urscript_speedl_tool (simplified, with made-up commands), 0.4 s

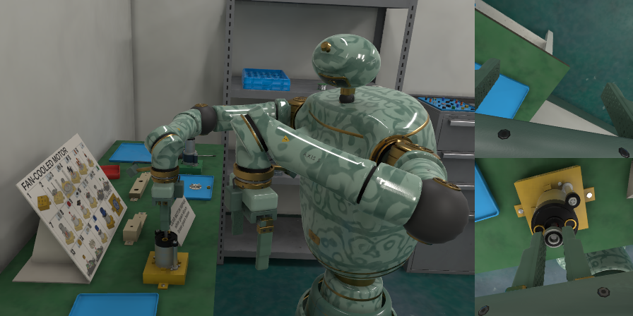R -157 525 965, 1 100 0, -1 0 100, 19. L 40 402 675, 0 100 0, 34 0 -94, 110. Base. Camera 672, 2 33 94, 100 -5 0

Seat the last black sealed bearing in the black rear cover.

right: speedl(in_tool([0.000, 0.002, 0.024, 0.00, 0.00, 0.00]), a=5)
right: rq_move(228)
left: speedl(in_tool([0.000, 0.000, 0.000, 0.00, 0.00, 0.00]), a=5)
left: rq_move(0)
set_base([0.000, 0.000, 0.000])
